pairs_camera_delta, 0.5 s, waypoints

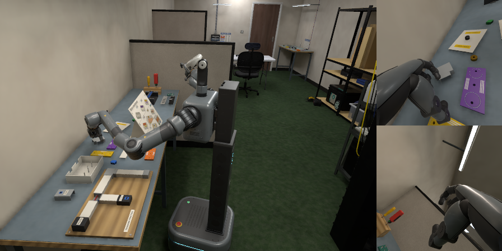R -36 -475 2046, -28 8 96, -37 -93 -3, 31, tips 17 14 108, 27 79 110, 6 44 75, -13 40 67. L -572 87 1523, 15 83 53, 66 32 -68, 35, tips 17 -11 113, 27 -82 114, 6 -44 75, -13 -40 66. Base. Camera 1626, 2 -91 -42

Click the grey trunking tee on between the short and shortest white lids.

R: position x=+0 y=+0 z=+0 thumb thumb_x=+0 thumb_y=+0 thumb_z=+0 index index_x=+0 index_y=+0 index_z=+0 middle middle_x=+0 middle_y=+0 middle_z=+0 ring ring_x=+0 ring_y=+0 ring_z=+0 | L: position x=-70 y=-12 z=+64 rotation rx=+0.3 ry=-6.3 rz=-3.2 grip=+1 thumb thumb_x=+0 thumb_y=+0 thumb_z=-1 index index_x=+0 index_y=+0 index_z=+0 middle middle_x=+0 middle_y=+0 middle_z=+1 ring ring_x=+0 ring_y=+0 ring_z=+0 | base forward=+0 left=+0 turn_left=+0.0
